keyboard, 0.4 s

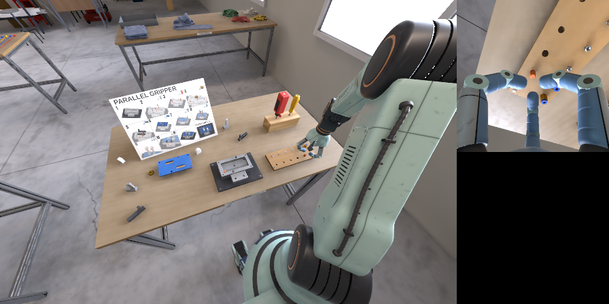R 389 607 437, 0 100 0, -33 -1 94, 20, tips 0 -18 132, 16 9 133, -16 9 133. Base. Camera 658, 0 81 58, 100 0 0

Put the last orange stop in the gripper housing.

> f8
